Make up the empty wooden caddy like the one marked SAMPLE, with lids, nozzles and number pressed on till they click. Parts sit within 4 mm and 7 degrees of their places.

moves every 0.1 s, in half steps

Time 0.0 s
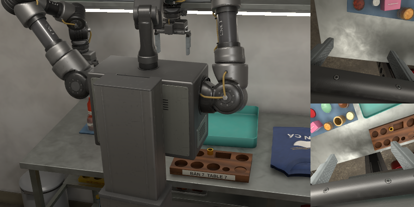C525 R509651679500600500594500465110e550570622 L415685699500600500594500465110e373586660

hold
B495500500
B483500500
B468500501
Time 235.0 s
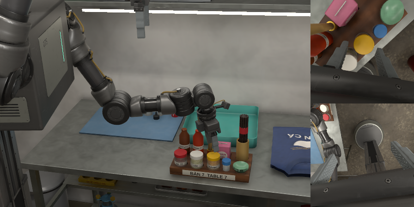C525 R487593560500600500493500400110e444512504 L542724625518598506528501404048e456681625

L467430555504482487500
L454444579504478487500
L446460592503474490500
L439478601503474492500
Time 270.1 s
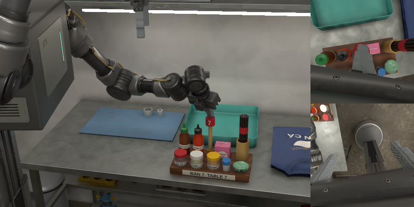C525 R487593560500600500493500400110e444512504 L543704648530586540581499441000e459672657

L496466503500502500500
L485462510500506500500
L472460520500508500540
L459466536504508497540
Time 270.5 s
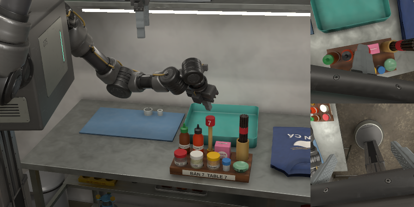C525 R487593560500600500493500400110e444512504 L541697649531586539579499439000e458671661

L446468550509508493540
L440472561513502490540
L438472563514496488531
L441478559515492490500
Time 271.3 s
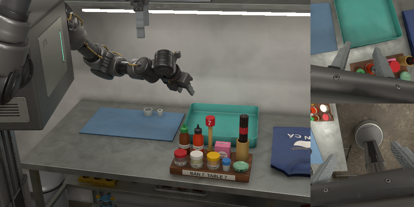C525 R487593560500600500493500400110e444512504 L520688668539577551581499441046e440662686

L493498505
hold
hold
hold
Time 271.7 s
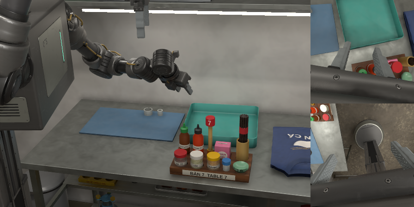C525 R487593560500600500493500400110e444512504 L519688669538577552581499441046e439662687

hold
hold
hold
hold
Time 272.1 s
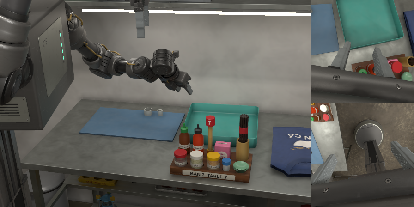C525 R487593560500600500493500400110e444512504 L519688669538577552581499441046e439662687

done
